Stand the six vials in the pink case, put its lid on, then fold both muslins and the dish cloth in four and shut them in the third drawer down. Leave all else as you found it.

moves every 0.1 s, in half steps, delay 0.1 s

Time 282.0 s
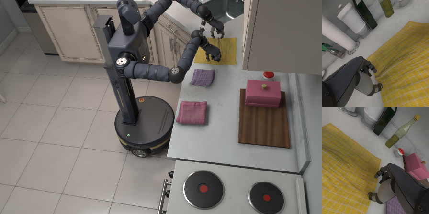C550 R557813604500600500597500476035t515513624i515582625m506544574r490540566l479539560e496777538 L572813662501600500403501524024t515480624i515426625m506456574r491460566l479461560e501764735

R504498499 L502500498
R510498499t500499500 L504500497
R512500498 L506500497
R510500499 L506500499
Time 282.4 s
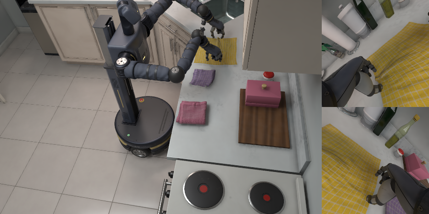C550 R558812604500600500597500476044t515507624i515587625m506544574r490540566l479539560e496777539 L572813662501600500403501524026t515481624i515425625m506456574r491460566l479461560e501764735

R510500497 L506500499
R510500497 L504500497
R510500499 L504500497
R510502499 L504502497
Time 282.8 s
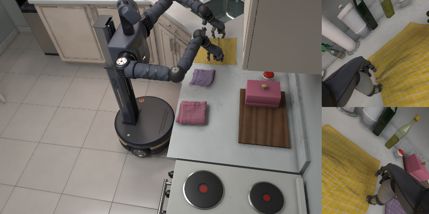C550 R561812603500600500597500476044t515506624i515587625m506544574r490540566l479539560e497777539 L573813662501600500403501524026t515481624i515425625m506456574r491460566l479461560e502764734

R506508499 L502508500
R500512500 L500512500
R498508500 L500508500
hold
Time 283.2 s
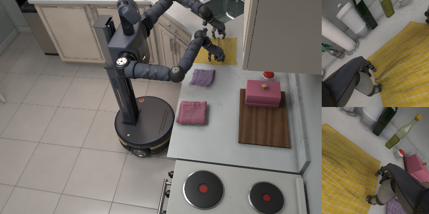C550 R562814603500600500597500476044t515506624i515587625m506544574r490540566l479539560e497777540 L574814662501600500403501524026t515481624i515425625m506456574r491460566l479461560e502764734

hold
R500502500
R500508500 L500506500
R500516500 L500516500
R500520500 L500520500
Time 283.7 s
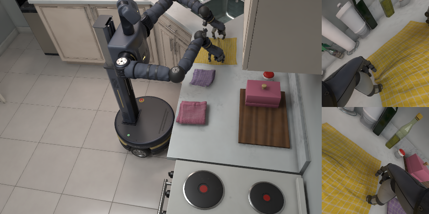C550 R562815603500600500597500476044t515506624i515587625m506544574r490540566l479539560e497778540 L574815662501600500403501524026t515481624i515425625m506456574r491460566l479461560e503764734

R500518500 L500520500
R500518500 L500520500
R502516500 L502518502
L502516502t502502501
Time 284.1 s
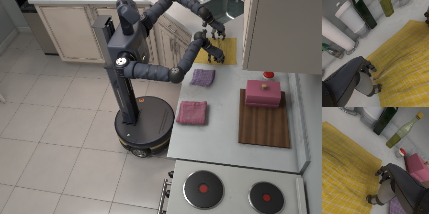C550 R562816603500600500597500476043t515508624i515588625m506544574r490540566l479539560e497779540 L573816661501600499403501524025t514480624i515425625m506456574r491460566l479461560e503765734

R502514500i500498500 L502514502
Lt503502501
R502512500t501498500
Ri500498501 L502512502
Lt503503500
hold
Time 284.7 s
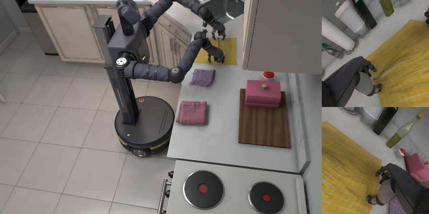C550 R562816603500600500597500476044t515507624i515588625m506543574r490540566l479539560e497779540 L574816662501600500403501524025t514481624i515425625m506456574r491460566l479461560e503765734

hold
Ri500498500
Rt500500501i501500500 L500512500t502502501
Rt500506500i500496500m500500499r500500499l500500499
R502512500500500500500t501512500i501490500m500500497r500500497l500500497
Rt501517499i501484499l501500497 Lt502503501
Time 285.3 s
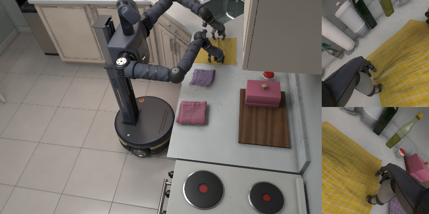C550 R562816603500600500597500476043t515508624i515587626m506544574r490540566l479539559e497778540 L574816662501600499403501524025t515481624i515425625m506456574r491460566l479461560e503765734

Rm500500497r500500497
R502512498t500511499m500500497r500500497l501501497
Rt500507500i500497500m500500497
Rt500504500m500500497r500500497l500500498
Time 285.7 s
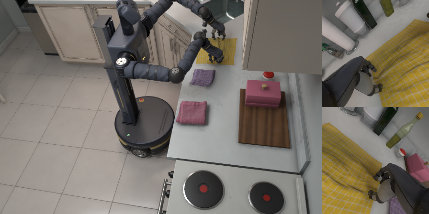C550 R562816603501600500597499476022t515522623i516573625m506544569r491540562l479540555e497779539 L574816662501600499403501524025t515481625i515425625m506456574r491460566l479461560e503765734

Rm500500497l500501498 Lt502504501
Rr499501499l500501499
Rt500501500m500500501r499501500l500500501
Rt500502500m500500503r500501502 Lt501499500i500502500
Rt500508499i500493499r500500502l500499502 Lt500495500i500505500
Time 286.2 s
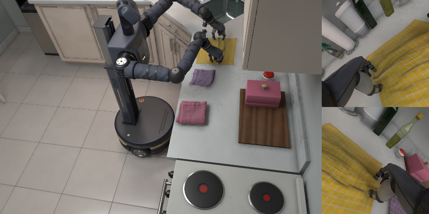C550 R562816603501600500597499476020t515523624i516572625m506544567r490541560l479540554e497779539 L574816662501600499403501524025t515481625i515425625m506456574r491460566l479461560e503765734

Rt501515497i501485497m500501500r500501500l501500500 L500512500t500494500
Rt502519495i502481495m500500497r500501498l500501498 Li500505500
Rt502516496i502484496 Lt501494500i500505500
R504508499t501511497i501490497m500500497r500501497l500501498 L504510501t501493499i500505500
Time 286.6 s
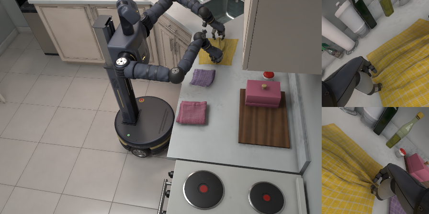C550 R561817603501600500597499476000t516539620i517557622m506544567r490542560l479541554e496779539 L573816661501600500403501524020t514478625i515430625m506456574r491460566l479461560e503765734

R502508500i501492498m500500497l500501498 Lt501493499i500505500
R502510500500500500500t501510497i501491497m500501498r499501497 L502510502500500500500t500494500i500505500
Rt501510497i501490497m500501498 L502510500t500496500i500505500
Rt501511497i502489497l500500499 Lt500496500i500505500
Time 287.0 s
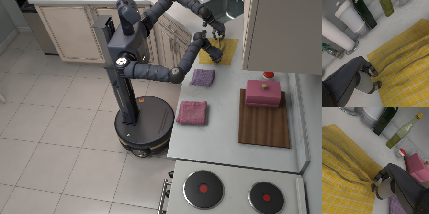C550 R562817603501600500597499476000t516541621i517556622m507544564r490543557l478542552e496779539 L574816661501600499403501524010t515471625i515436626m506456574r491460566l479461560e503765734

Rt501511496i502488496 L502512502t500495500i500506500
Rt501512496i502487496 Li501506500
R504512499t501513495i502487495 Lt500495500i501506500
Lt500495500i501506500
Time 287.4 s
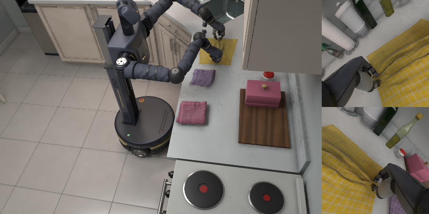C550 R562816603502600500597498476000t516540622i517556623m507545563r489543556l478542551e496779539 L574816661501600499403501524002t515467625i516443626m506456574r491460566l479461560e503765734

Rt501514495i502487495 Lt500495500i501506500
Lt500495500i501507499
Lt500494500i501506498
Rt502515495i503486495 Lt500497500i500504499
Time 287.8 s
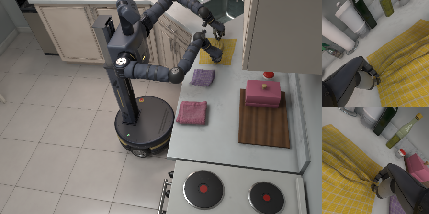C550 R562816603502600500597498476000t515541622i516556623m507545563r489543556l478542551e496779539 L573816661501600499403501524000t515463625i517448626m506456574r491460566l479461560e503765734

R504512497i503486494 Lt501490497i502510497m500500499l500500499
Lt502481493i503518493m500500497r500500497l500500497
R504512499t501515494i501485494 L504512501t503475490i505525489
Lm500500497r500500497l501500497
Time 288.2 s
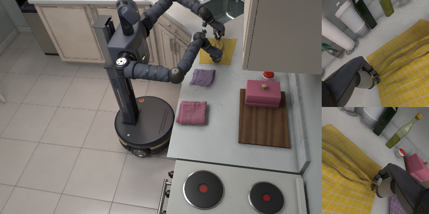C550 R561816603502600500597498476000t516541622i518556624m507545563r489543556l478542551e496779539 L573816661501600499403501524000t515462625i517449626m506456573r491460564l479461558e503765734

R504510499 Li504524489m500500497r500500497l501500498
Lm500500497l501500498
Lm500500497r500500497l500500498
Ri503484494 Lm500500497r499500497l500500498
